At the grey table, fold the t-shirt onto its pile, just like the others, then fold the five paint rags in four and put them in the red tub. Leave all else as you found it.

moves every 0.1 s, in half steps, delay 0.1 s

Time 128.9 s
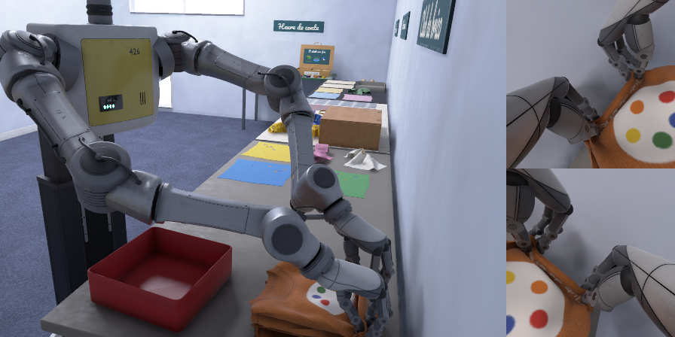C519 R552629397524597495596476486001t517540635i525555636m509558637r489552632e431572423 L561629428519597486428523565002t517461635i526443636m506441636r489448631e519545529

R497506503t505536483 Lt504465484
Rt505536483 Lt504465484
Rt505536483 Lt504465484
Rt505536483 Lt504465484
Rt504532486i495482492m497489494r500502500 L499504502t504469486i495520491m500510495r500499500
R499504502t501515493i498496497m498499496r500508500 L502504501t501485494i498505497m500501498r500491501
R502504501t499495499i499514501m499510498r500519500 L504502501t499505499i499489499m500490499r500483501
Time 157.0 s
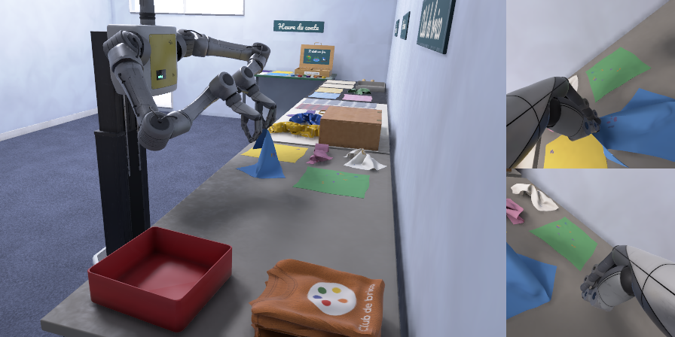C519 R499607632502600499596497473000t518546633i526557636m507554635r489555632e419589576 L514607688503600499404503527000t517456635i525448635m508446636r489448632e504539781

Lt504467484
Lt504467484
Lt504467484
Lt504467483
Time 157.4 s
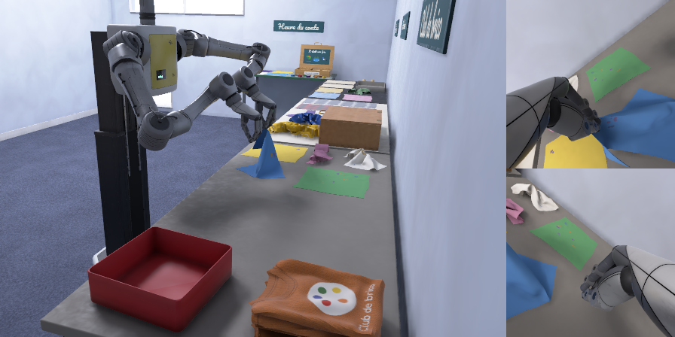C519 R499607632502600499596497473000t518546633i526557636m507554635r489555632e419589576 L514607688503600499404503527000t517456635i525448635m508446636r489448632e504539781

Lt504467483
Lt504467484
Lt504467484
Lt504467484
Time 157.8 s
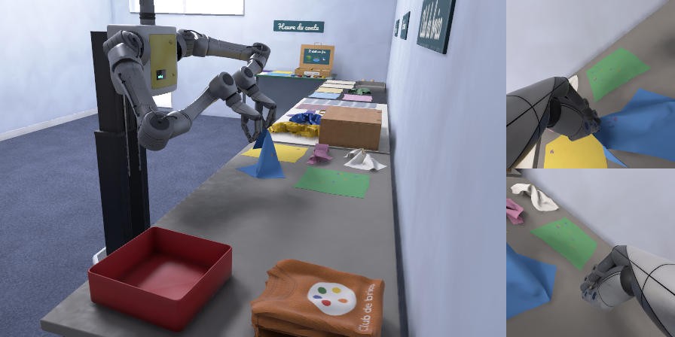C519 R499607632502600499596497473000t518546633i526557636m507554635r489555632e419589576 L514607688503600499404503527000t517456635i525448635m508446636r489448632e504539781

Lt504467483
Rt500502499 Lt504467483
Ri499497499 Lt504467484
R499508504t500501500i499499500m500501500r500502500 Lt504467484
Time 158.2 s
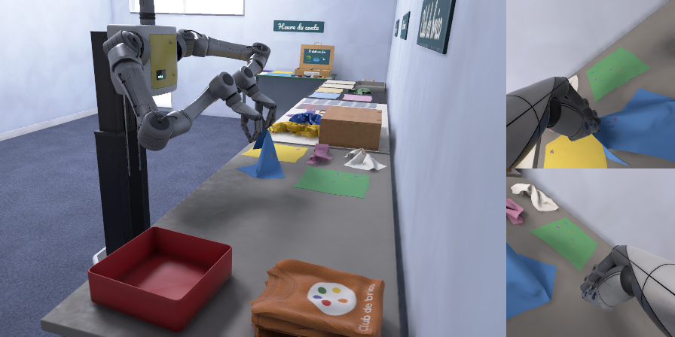C519 R499607632502600499596497473000t518546633i526557636m507554635r489555632e419589576 L514607688503600499404503527000t518456635i525448635m508446636r489448632e504539781

R501524509500502500500t498490501i501509501m500511501r500509500e504504506 Lt504467484
R503538514500504500500t496478501i501519501m500517501r500520501e504510512 Lt504467483
R505542515500506500500t496475500i501521500m500519500r500523500 Lt504467483
R504542517t497483500i499516499r500515499 Lt504467484
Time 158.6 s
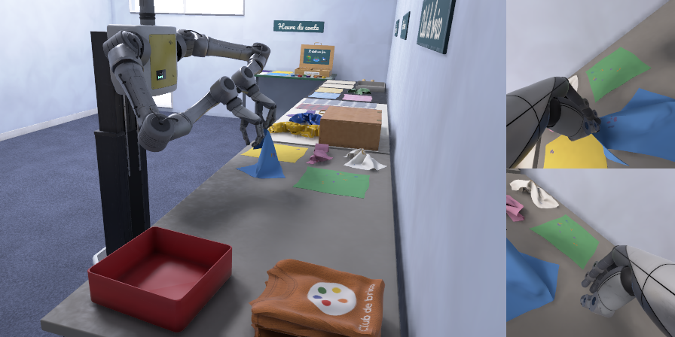C519 R500614635502600499596498470028t515527634i527573637m507570636r489574632e419592579 L514607688503600499404503527000t517456635i525448635m508446636r489448632e504539781

R504540517501504498500t499493500m500510499r500507499 Lt504467484
R504540517501504498500 Lt504467484
R505542515500504500500m500504500 Lt504467483
R505542515500506500500t500501500i499499499r500501500 Lt504467483
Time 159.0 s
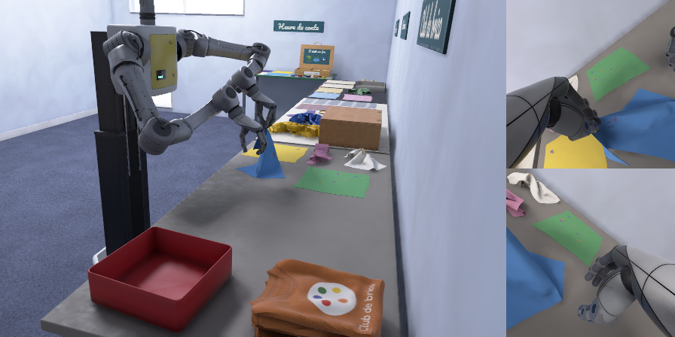C519 R501622638502600499595498468044t514520634i526581636m507580635r489581631e418596583 L514607688503600499404503527000t517456635i525448635m508446636r489448632e504539781

R504542517 Lt504467484
R504542517501504498500e503510516 Lt504467484
R504542517501504498500 Lt504467484
R503538514500504500500 Lt504467483
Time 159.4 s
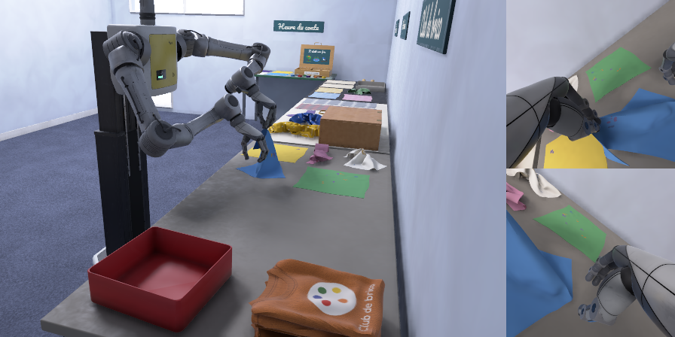C519 R502630641502600499594498465043t514521634i525580635m507581635r489581631e418598586 L514607688503600499404503527000t517456635i525448635m508446636r489448632e504539781

R502530511 Lt504467483
R500524511 Lt504467484
R500522511 Lt504467484
R502520511 Lt504467484
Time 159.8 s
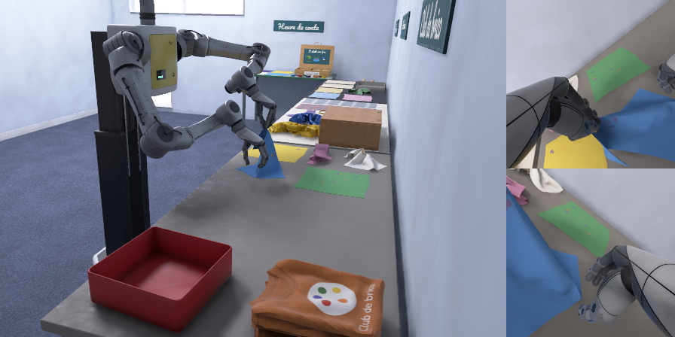C519 R503636644502600499593498463043t514521634i525580635m507581635r489581631e418601590 L514607688503600499404503527000t517456635i525448635m508446636r489448632e504539781

R502520511 Lt504467483
R503522510 Lt504467483
R503522510 Lt504467484
R502522511 Lt504467484
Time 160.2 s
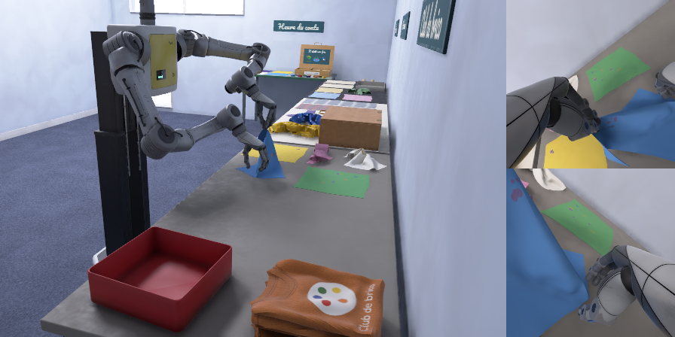C519 R504641646502600499593498463043t514521634i525580635m507581635r489581631e418602592 L514607688503600499404503527000t518456634i525448635m508446636r489448632e504539781

R502522511 Lt504467484
R501518509 Lt504467483
R499514504 Lt504467483
R497510501 Lt504467484
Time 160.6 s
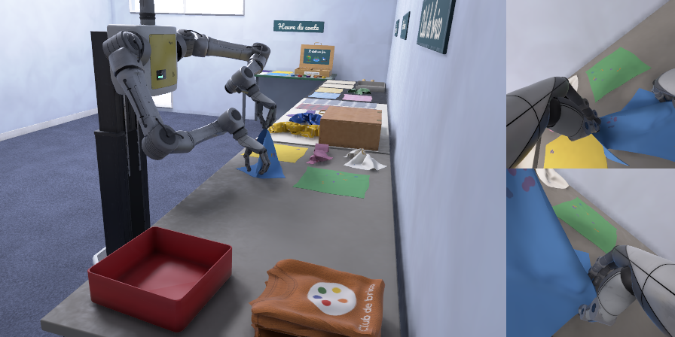C519 R505645648502600499593498463043t514521634i525580635m507581635r489581631e418604595 L514607688502600499404503527000t517456635i525448635m508446636r489448632e504539781

R498508499e504496495 Lt504467484
R498508499 Lt504467484
R498508499 Lt504467483
R498508499 Lt504467483
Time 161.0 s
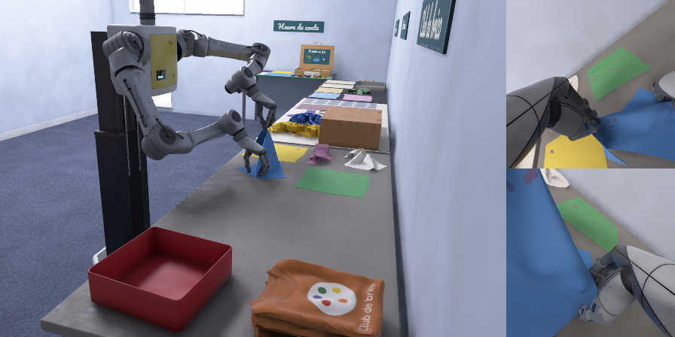C519 R505646648502600499593498463043t514521634i525580635m507581635r489581631e418604595 L514607688502600499404503527000t517456635i525448635m508446636r489448632e504539781

R498508499 Lt504467484
R498508499 Lt504467484
Lt504467484
Lt504467483
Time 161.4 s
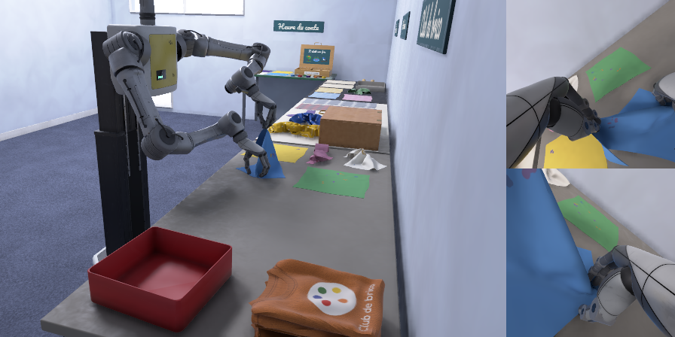C519 R505647648502600499593498463043t514521634i525580635m507581635r489581631e417604595 L514607688503600499404503527000t517456635i525448635m508446636r489448632e504539781

Lt504467483
Lt504467484
Rt500500501 Lt504467484
Rt500502500i500498500m500497500r500497500 Lt504467484
Rt501504500i500496500m500495500r500495500 Lt504467483
